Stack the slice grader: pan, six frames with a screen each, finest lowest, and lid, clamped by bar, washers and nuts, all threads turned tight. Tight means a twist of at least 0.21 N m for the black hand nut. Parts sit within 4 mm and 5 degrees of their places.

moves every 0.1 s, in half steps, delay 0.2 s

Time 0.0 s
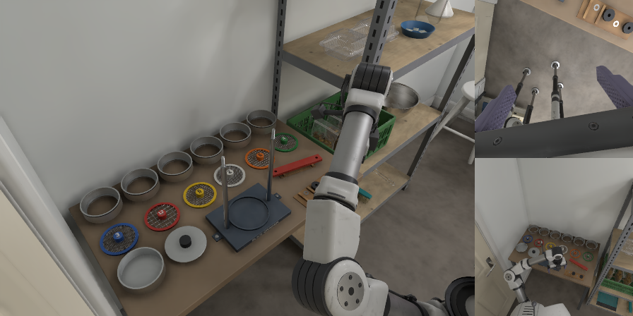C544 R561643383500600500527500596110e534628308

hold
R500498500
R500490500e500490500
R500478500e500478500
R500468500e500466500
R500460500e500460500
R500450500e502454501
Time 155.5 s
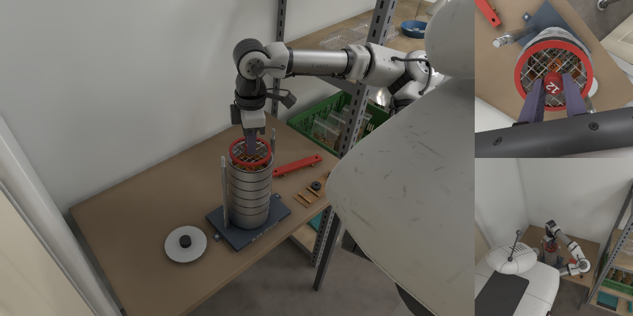C544 R506640402500600500511500401024e595597410

R503516499
R501518498499500502500
R500520500
R500526500
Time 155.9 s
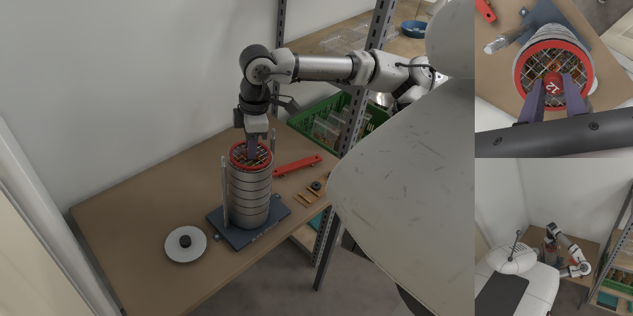C544 R507643402495600499512500401024e598601410

R500530500
R500524500
R500516500
R501508498
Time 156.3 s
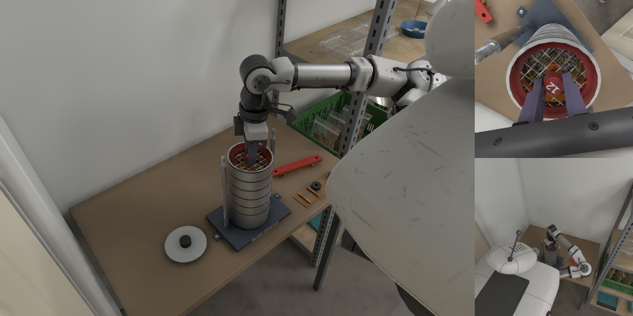C544 R507649402495600499512500401024e598603410

hold
hold
hold
R500500500500500500516
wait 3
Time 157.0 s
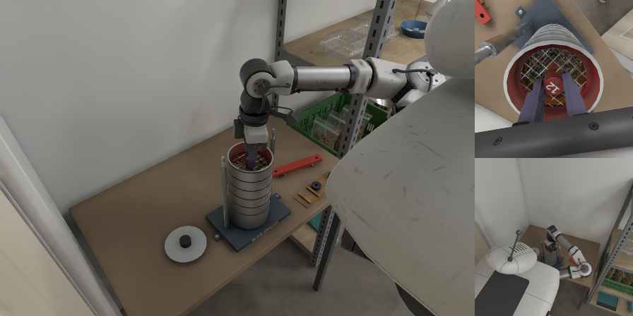C544 R507650402495600499511500401024e599604410

hold
hold
R500494500
R500484500
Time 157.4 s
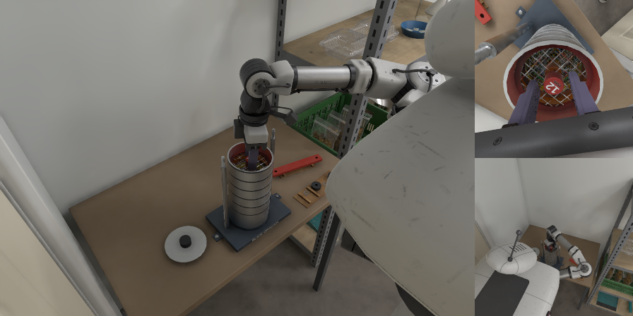C544 R507650402495600499511500401040e599604410

R496468503
R494450506
R486452517501500498500
R473470533500500496500
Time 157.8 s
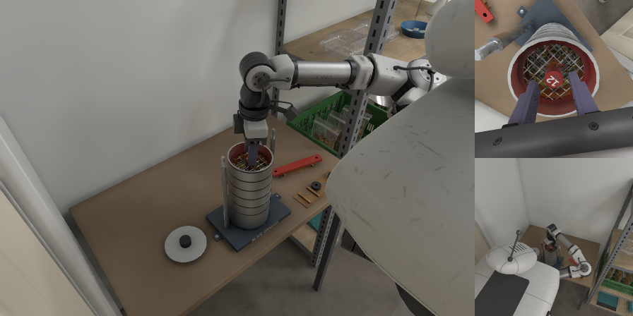C544 R506645402495600499511500401040e598603410

R455486549499500493512
R439496558500500491500
R431500547502500492500
R431502522502500492500
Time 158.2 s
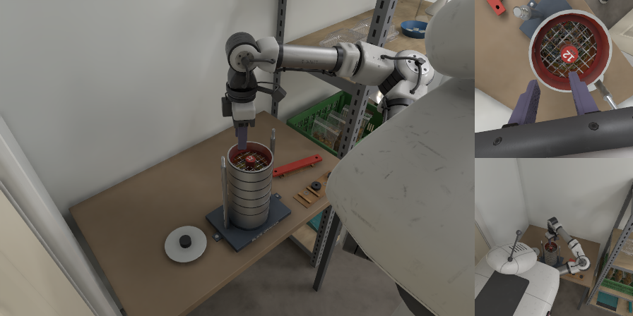C544 R499639410499600499511499401040e590598412

R435506490502500492500
R436516459504500493500
R438532442502500492500
R446550436502500492500
